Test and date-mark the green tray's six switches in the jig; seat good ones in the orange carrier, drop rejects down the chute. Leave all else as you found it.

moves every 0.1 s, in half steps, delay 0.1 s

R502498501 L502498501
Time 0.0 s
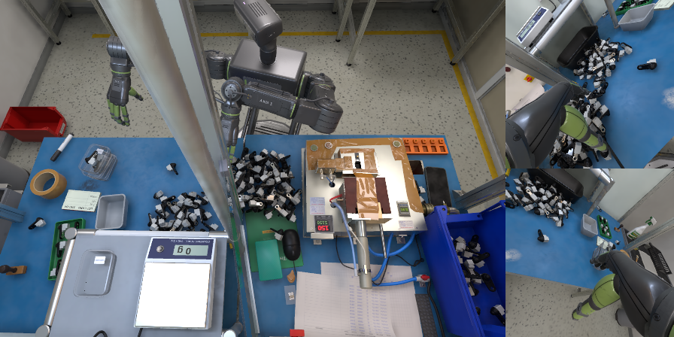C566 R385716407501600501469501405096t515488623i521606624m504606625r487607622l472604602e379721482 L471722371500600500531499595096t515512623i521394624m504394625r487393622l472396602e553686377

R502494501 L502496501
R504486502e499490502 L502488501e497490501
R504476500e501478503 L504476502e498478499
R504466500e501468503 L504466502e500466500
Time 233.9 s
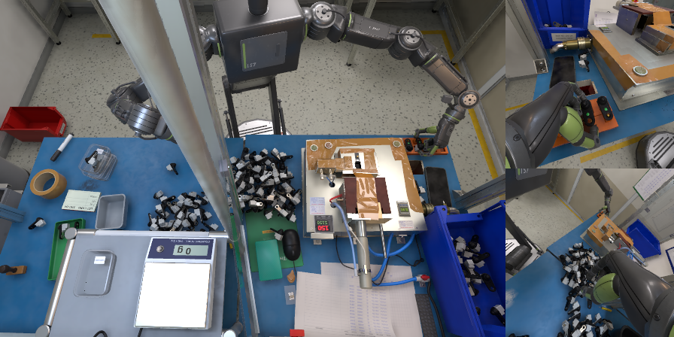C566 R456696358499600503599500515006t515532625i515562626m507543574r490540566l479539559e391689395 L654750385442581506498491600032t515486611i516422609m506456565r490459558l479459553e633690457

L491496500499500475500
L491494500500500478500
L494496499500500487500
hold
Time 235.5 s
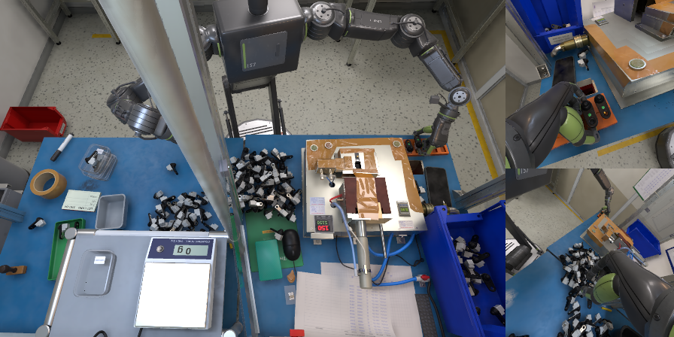C566 R456696358499600503599500515006t515532625i515562626m507543574r490540566l479539559e391689395 L653750385459591506497492600019t516477605i517430607m506455564r490458557l478459552e635686467

Lt500497500i500504499m500500501
Lm500500499
Lt500497500i500503500r500500499
Li500503500l500499499
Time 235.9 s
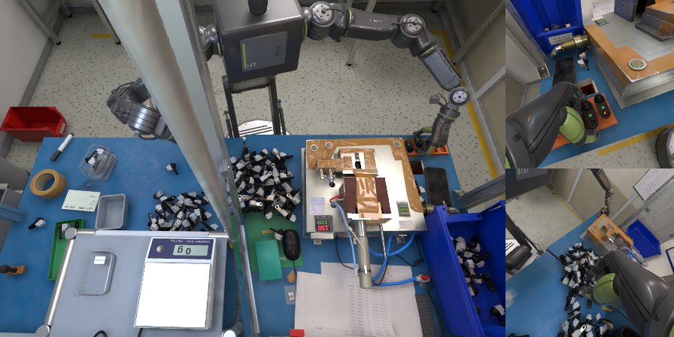C566 R456696358500600503599500514006t515532625i515562626m507543574r490540566l479539559e391689395 L653750385459591506497492600016t517475606i517432607m506455566r490458558l479459553e635686466

hold
Lt500497499i500504499
hold
hold
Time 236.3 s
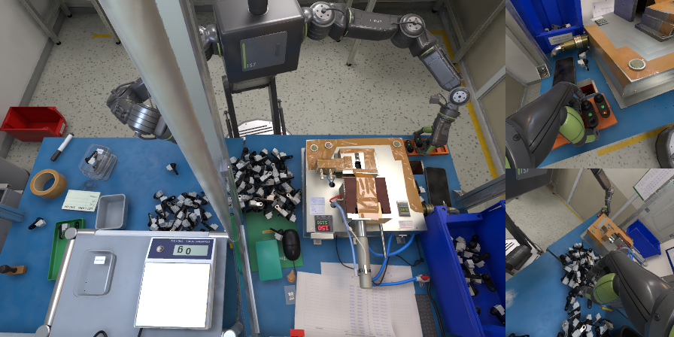C566 R456696358499600503599500514006t515532625i515562626m507543574r490540566l479539559e391689395 L653750385459591506497492600014t517474606i517433607m506455565r490458557l478458552e635686467

Lt500497499
Lt500498499i500502500l500500501
Lt500499500m500500501r500500501l500501501
Lm500501502r500500502l500501502
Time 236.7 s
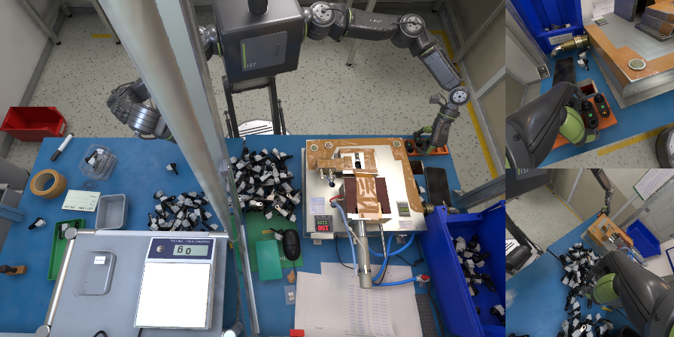C566 R456696358500600503599500515006t515532625i515562626m507543574r490540566l479539559e391689395 L653750385459591506497492600014t517473606i517433607m506455565r490458557l478458552e635686467

hold
Lm500500502r500500502
hold
Lt500498499
L499494502i501504499m500500499r500500499
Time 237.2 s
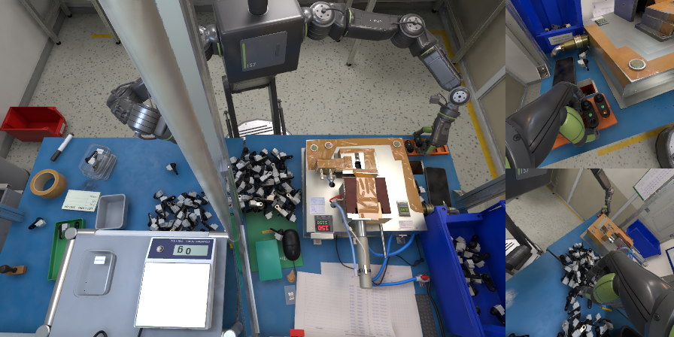C566 R456696358500600503599500515006t515532625i515562626m507543574r490540566l479539559e391689395 L653750385459591506497492600013t517473606i517433607m506456568r490458560l478459554e635686467

L499486502t500497499m500500498l501500499
L499474502r500500498
L497460501t500498500i500501501
L497442501m500500501r499500500l500500501
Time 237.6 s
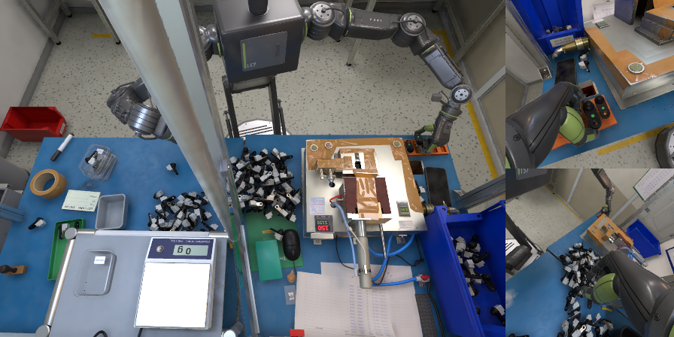C566 R456696358499600503599500515006t515532625i515562626m507543574r490540566l479539559e391689395 L654747385459591506497492600011t517472606i518436607m506456566r490458559l479459553e635685467

L497420501i500502500r500500501
L490406497t500498499i500503499m500500502r500500502
L475404488499502502500
L456424472496504503500
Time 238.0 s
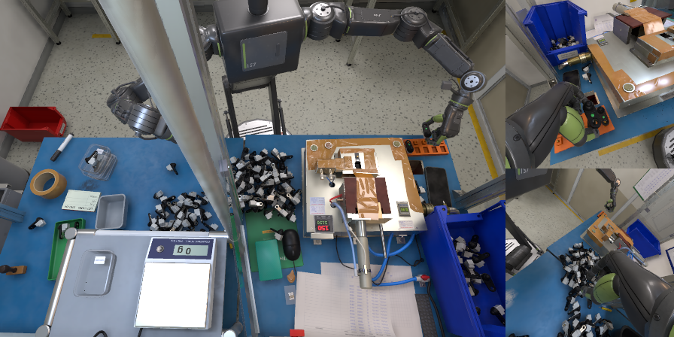C566 R456696358499600503599500515006t515532625i515562626m507543574r490540566l479539559e391689395 L652730384459591506497492600011t517471606i518435608m506456567r490458560l478459554e635681470

L433460454496506503500
L417488442496508505500
L412504439496510505500
L413508442496510505500e497502461
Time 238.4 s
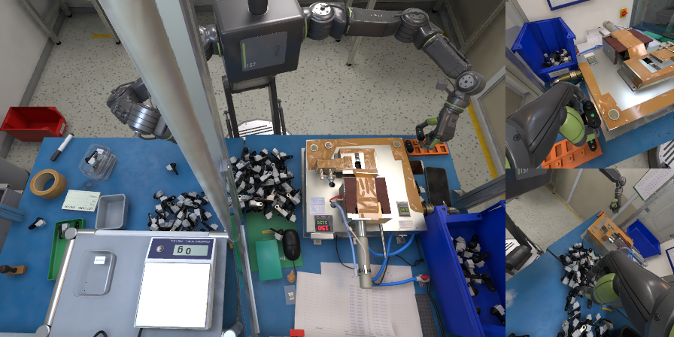C566 R456696358499600503599500515006t515532625i515562626m507543574r490540566l479539559e391689395 L637722374457590506502495600011t517471606i518435608m506456568r490458560l478459554e635680467

L416508444494508504500e495500464
L425508448494506504500
L436512458496506503500
L452512470496504503500
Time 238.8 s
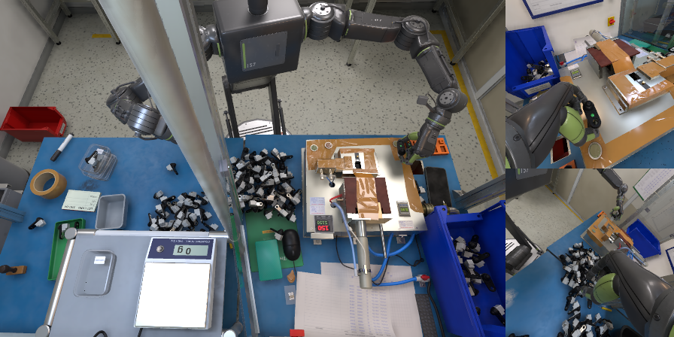C566 R456696358500600503599500515006t515532625i515562626m507543574r490540566l479539559e391689396 L620725362455589505508498600011t517471606i518435608m506456568r490458560l478459554e634681459

L472518484
L489516495
L496508500
L499500502
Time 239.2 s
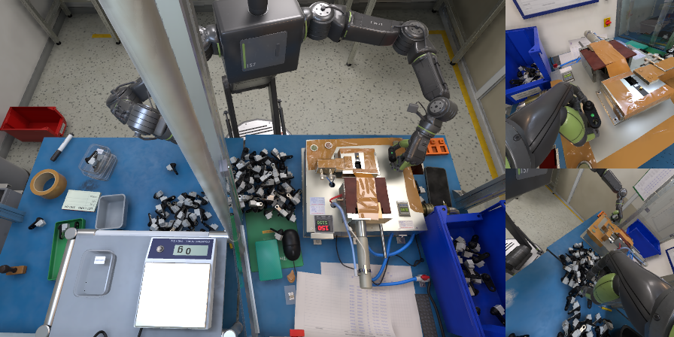C566 R456696358500600503599500515006t515532625i515562626m507543574r490540566l479539559e391689396 L615729358454589505509499600011t517471606i518435608m506456568r490458560l478459554e633683455

hold
hold
L499498502
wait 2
L501498503
hold
L499498502
